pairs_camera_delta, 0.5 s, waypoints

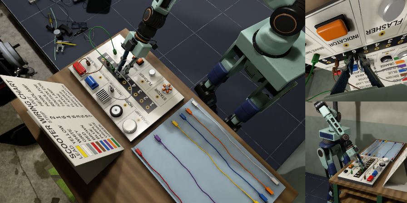R -140 -133 1031, -52 65 55, 60 74 -31, 20. Base. Camera 945, 1 -41 -91

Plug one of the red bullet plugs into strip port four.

position x=+26 y=-66 z=-109 rotation rx=+2.0 ry=+2.0 rz=-1.4 grip=+5
